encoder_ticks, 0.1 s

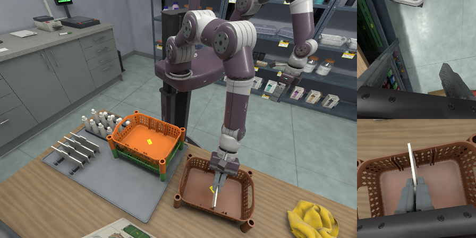R joints 13 46 30 89 -108 23 -28, 488 -370 104, 25 -43 -86, -86 -50 0, 8. L joints -5 19 23 104 0 34 5, 425 158 252, 0 0 -100, 0 100 0, 94. Torso joints 834. Base. Camera 567 -671 680, -52 51 -68, 67 74 5
2195,2574,2390,3064,815,2305,1734,8,1994,2264,2312,3230,2047,2434,2103,94,834,0,0,2048

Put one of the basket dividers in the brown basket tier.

2192,2580,2400,3054,806,2307,1748,0,1994,2264,2312,3230,2047,2434,2103,94,834,0,0,2048
